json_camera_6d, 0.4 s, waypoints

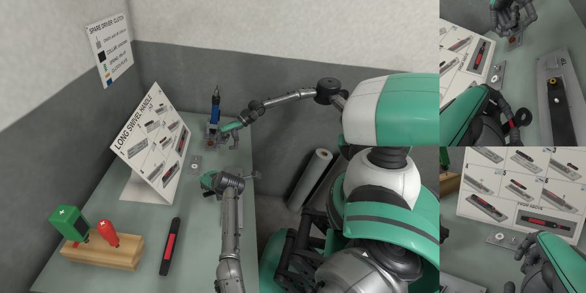R 19 13 869, -16 96 21, -99 -16 0, 21, tips 16 21 106, 17 72 107, 6 43 75, -10 40 66, -21 39 59. L -18 171 745, -10 74 67, 37 65 -66, 5, tips 18 -32 106, 18 -60 108, 7 -45 62, -10 -43 56, -22 -42 51. Base. Camera 661, 9 -74 -67
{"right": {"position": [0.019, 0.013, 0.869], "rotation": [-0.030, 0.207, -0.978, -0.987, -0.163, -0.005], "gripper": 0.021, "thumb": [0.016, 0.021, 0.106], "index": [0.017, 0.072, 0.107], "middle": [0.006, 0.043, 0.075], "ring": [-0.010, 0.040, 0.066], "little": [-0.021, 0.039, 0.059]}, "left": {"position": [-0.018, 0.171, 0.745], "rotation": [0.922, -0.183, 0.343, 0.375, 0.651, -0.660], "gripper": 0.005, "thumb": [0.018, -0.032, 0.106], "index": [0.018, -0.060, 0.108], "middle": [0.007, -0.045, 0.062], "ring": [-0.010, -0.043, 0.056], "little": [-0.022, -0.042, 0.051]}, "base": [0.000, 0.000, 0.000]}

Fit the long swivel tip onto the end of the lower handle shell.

{"right": {"position": [0.015, -0.010, 0.890], "rotation": [-0.028, 0.211, -0.977, -0.987, -0.161, -0.006], "gripper": 0.022, "thumb": [0.016, 0.021, 0.106], "index": [0.017, 0.072, 0.107], "middle": [0.006, 0.043, 0.075], "ring": [-0.010, 0.040, 0.066], "little": [-0.022, 0.039, 0.060]}, "left": {"position": [0.003, 0.150, 0.762], "rotation": [0.959, 0.253, -0.129, -0.266, 0.638, -0.722], "gripper": 0.000, "thumb": [0.018, -0.039, 0.103], "index": [0.019, -0.051, 0.104], "middle": [0.007, -0.044, 0.063], "ring": [-0.010, -0.043, 0.056], "little": [-0.022, -0.042, 0.051]}, "base": [0.000, 0.000, 0.000]}
